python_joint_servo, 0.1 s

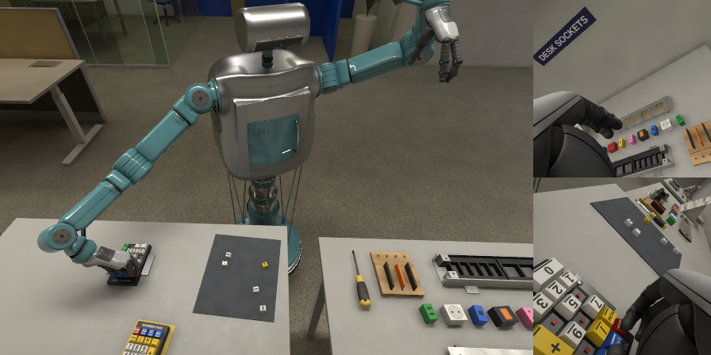R joints 35 55 5 44 78 -101 -102, 394 -577 31, 0 0 -100, 38 92 0, 9, tips 17 30 107, 17 64 108, 6 43 71. L joints 134 56 -66 94 93 -115 40, 397 320 530, 0 0 -100, -100 0 0, 96, tips 15 12 123, 21 -106 124, 4 -106 125. Torso joints 354. Base. Camera 939 -332 819, -69 26 -68, 35 94 0
right.servo_j([0.614, 0.963, 0.081, 0.765, 1.360, -1.761, -1.783])
right.gripper.move(0.009)
right.move_thumb(0.017, 0.030, 0.107)
right.move_index(0.017, 0.064, 0.108)
right.move_middle(0.006, 0.043, 0.071)
left.servo_j([2.340, 0.969, -1.157, 1.649, 1.630, -2.009, 0.700])
left.gripper.move(0.096)
left.move_thumb(0.015, 0.012, 0.123)
left.move_index(0.021, -0.106, 0.124)
left.move_middle(0.004, -0.106, 0.125)
torso.move(0.354)
base.move(0.000, 0.000, 0.000)

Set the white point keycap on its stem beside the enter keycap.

right.servo_j([0.623, 0.965, 0.078, 0.762, 1.358, -1.766, -1.782])
right.gripper.move(0.010)
right.move_thumb(0.017, 0.029, 0.107)
right.move_middle(0.006, 0.043, 0.073)
